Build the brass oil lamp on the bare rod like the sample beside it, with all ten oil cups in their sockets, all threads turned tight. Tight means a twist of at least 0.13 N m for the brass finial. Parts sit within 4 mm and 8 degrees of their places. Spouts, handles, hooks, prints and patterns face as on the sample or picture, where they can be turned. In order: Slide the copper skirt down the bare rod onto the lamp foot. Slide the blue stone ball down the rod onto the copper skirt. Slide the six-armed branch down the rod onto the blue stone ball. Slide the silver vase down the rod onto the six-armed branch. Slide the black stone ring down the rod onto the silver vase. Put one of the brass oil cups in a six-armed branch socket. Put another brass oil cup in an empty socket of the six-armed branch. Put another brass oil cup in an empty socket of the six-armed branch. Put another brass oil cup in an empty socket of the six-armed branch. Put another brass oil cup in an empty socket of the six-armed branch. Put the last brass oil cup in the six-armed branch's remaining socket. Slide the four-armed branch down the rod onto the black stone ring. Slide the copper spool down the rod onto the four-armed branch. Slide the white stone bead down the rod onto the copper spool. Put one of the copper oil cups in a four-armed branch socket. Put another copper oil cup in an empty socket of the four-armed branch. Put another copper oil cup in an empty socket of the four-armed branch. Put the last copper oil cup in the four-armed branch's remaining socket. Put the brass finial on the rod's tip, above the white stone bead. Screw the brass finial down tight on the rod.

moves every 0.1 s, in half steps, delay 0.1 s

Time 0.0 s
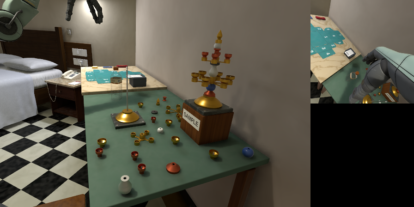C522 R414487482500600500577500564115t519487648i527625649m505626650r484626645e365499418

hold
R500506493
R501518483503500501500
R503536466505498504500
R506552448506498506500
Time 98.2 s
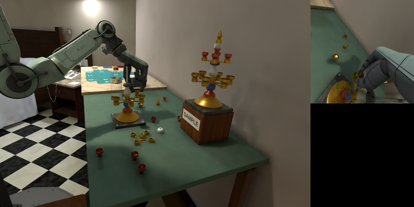C522 R483558438511597476591500541013t520533648i521576650m508554576r486552567e397536377

hold
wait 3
Rt500505499i501495499
Rt501500500i500499500
Rt500499500i500501500
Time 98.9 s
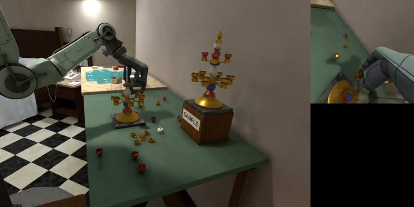C522 R483559439511597477591500541015t520532649i521577651m508554576r486552567e397536377

hold
Rt500499500i500501500
Rt500499500i500501500
Rt500495500i499505500m500500501r500500501
Rt500494500i499508499m500501504r500498505
Rt500496500i499506499m500499505r500499506
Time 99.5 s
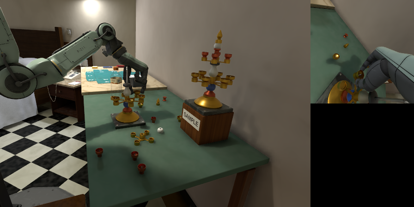C522 R483559439511597476591500541022t520527649i520583650m508554578r486551569e397536377

Rt500499500m500499509r501499506
Rt500501500m500499509r501499506
Rm500499505r500498505
Rm500500503r500498504
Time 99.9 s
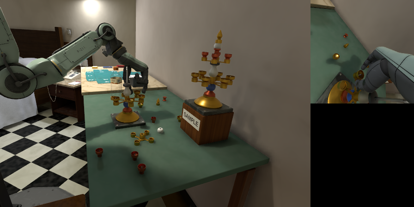C522 R483559438511597476591500541024t520526649i519586650m508552587r487549577e397536377

Rm500500502
hold
Rr500500501
hold
R500494500t500496500i500504500
R499484503500498500500
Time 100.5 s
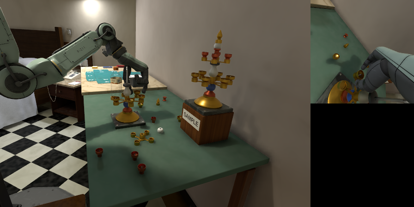C522 R483559438511597476591500541024t520526649i519586650m508552589r487548580e397536377

R504478507498496501500
R512478509497496502500
R529480506498492504500
R552484497499488503500
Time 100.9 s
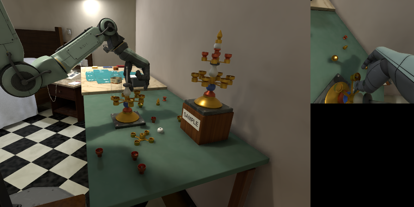C522 R486554440511596476589501545029t519523649i520590650m508552589r487548580e401535381

R572498488501484502500
R584516480501478502500
R588534476501478502500
R588546471502478499500
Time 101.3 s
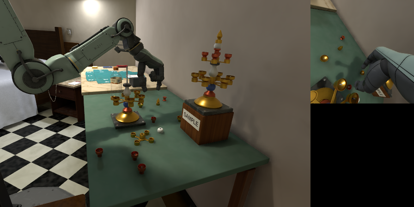C522 R503557437512597477582504557029t519523649i520590650m508552589r487548580e410533383

R586552472502480496500
R583558471502482496500
R580560474502482496500
R572560476502482496500
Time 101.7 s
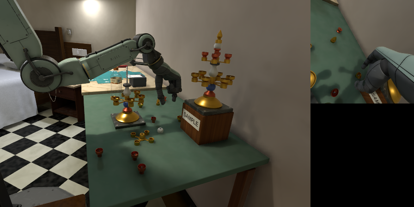C522 R520567431515597480574502567029t519523649i520590650m508552589r487548580e417531382

R556552481502484496500
R537538487502488496500
R518524494501492497500
R503510498
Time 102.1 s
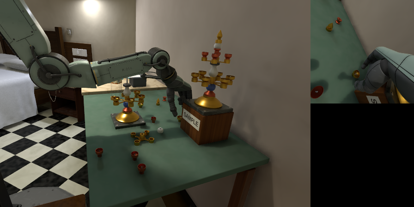C522 R531578428519597483566501575029t519523649i520590650m508552589r487548580e425529381

hold
hold
hold
R505514504t500504500i500497500
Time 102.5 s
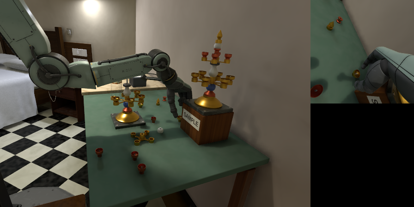C522 R531578428520597483565500576029t519523649i520590650m508552589r487548580e424529381

R508526509t500506500i500496500
R507528508i500496500
R503526505t500504500i500496500
R501516502t500503500i500496500
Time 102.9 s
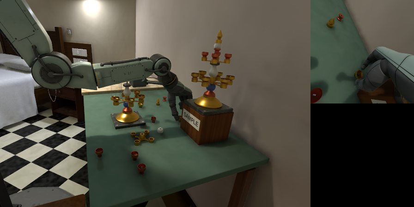C522 R533584430519597483566500576021t520529649i520586650m508552589r487548580e426528382

Rt500503500i500496500
Rt500504500i501496500
Rt500504500i501496500
Rt499504500i500496500
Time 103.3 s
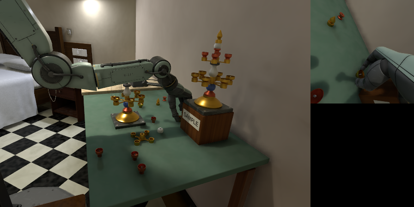C522 R533584430520597483565500576015t520533649i521581650m508552589r487548580e425528382

Rt500504500i500496500
Rt500502499i500498499
Rt501505498i501495498m500500498r500501497
R498498501t501509498i501491498m500500496r500500496
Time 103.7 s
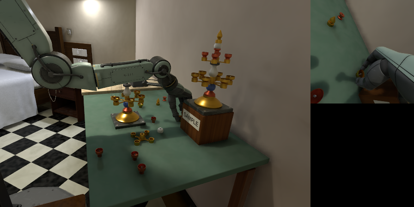C522 R533584430520597483565500576013t519534648i521580649m508552589r487548579e425528382

R494486501t501509498
R486470504501502502500m500500496r500500497
R467452511500506504500t501509498i501491498m500500496r500500497
R449440516499508505500m500500496r500500497
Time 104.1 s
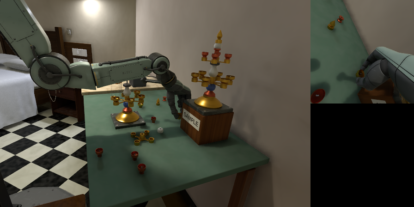C522 R529578431518597483567501574012t520534648i520579650m508552583r487549574e423529381

R437436519498508504500m500500496r500501497
R428436520499510505500m500500496r500501497
R426436521500510504500
R424438522499510503500m500501497r500501497
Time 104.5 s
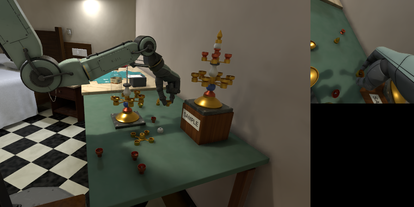C522 R514564435515597481572503569012t520534648i520579650m508552579r487549571e415532381

R421442519498510501500
R419444520498508501500
R415450521500508500500m500501499r500502499
R411458518501508497500
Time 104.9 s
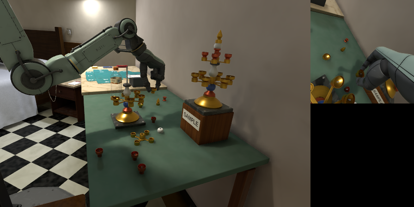C522 R495552439514597480576502564013t520534648i520579650m508554576r486551568e406534381

R405478517499508498500
R403496513500508500500
R411514507500510500500
R423526499500510500500
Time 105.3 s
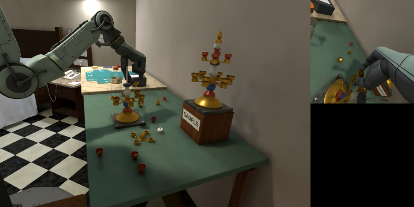C522 R475550441515597480581500559013t520534648i520579650m508554576r486552568e395536376

R448530498500506500500
R476528498
R492518498498502501500
R497506499
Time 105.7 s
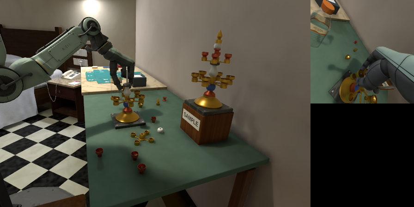C522 R468556441515597479583500556013t520534648i520579650m508554576r486552568e390537370

hold
hold
R497506499
R496512498502500499500
R497516499
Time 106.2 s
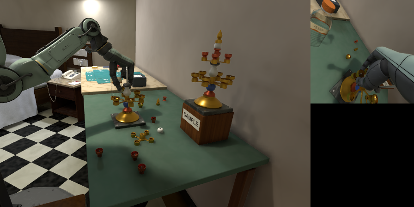C522 R467557441515597479583500556013t520534648i520579650m508554576r486552568e390537369

R498514501
R500508500
hold
hold
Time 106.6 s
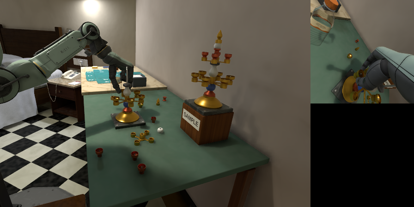C522 R467559441515597479583499556013t520534648i520579650m508554576r486552568e389537369

hold
R500500500499500498500t501505499i501495499
Rt499500500i500499500
Rt500499500i500501500
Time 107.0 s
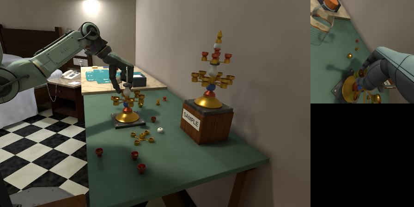C522 R467559441515597479583499556013t520534648i520579650m508554576r486552568e389537369

hold
Rt501499500i500501500
Rt500499500i500501500
Rt500496500i499505500
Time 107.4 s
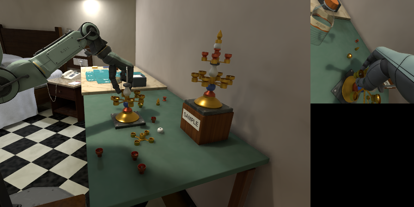C522 R467559441516596479583499556016t520532649i520581650m508554576r486552568e389537368

Ri499504500
Rt500496500i500502500m500499505r500498504
Rm500499507r500497507
Rm500500507r500497508
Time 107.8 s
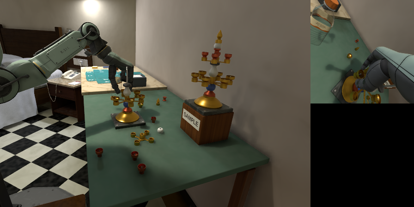C522 R467559441516596479583499556022t519528649i520585650m508553579r487551570e389537369

Rt500499500m499500507r500499506
Ri499500500m499499506r500500505
Rr500500503
Rm500500502
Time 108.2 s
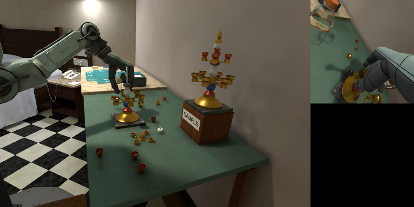C522 R467559441516596479583499556022t519527648i520585650m508552588r487549579e389537369

R498494501t500496500i500503500m500500502
R498486504t500495500i500504500
R495482512501500502500
R492486521i500502500
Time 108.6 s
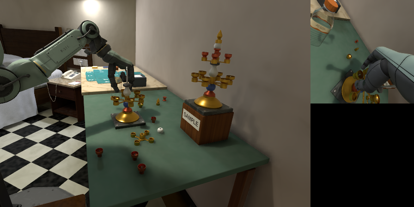C522 R467557442515597479583499556028t519523648i520589650m508552590r487549579e390537370

R492496530502500503500
R495510538
R507524547502500503500
R526538552502498503500
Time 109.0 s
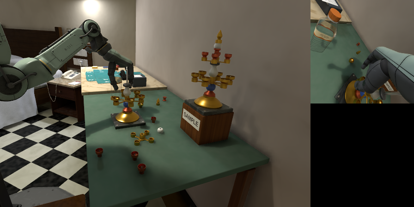C522 R465558449513597480583500556029t519522648i520590650m508552590r487549579e392536373

R544548551502494503500
R555554546505492504500
R559554537507492503500
R555552530507492500500
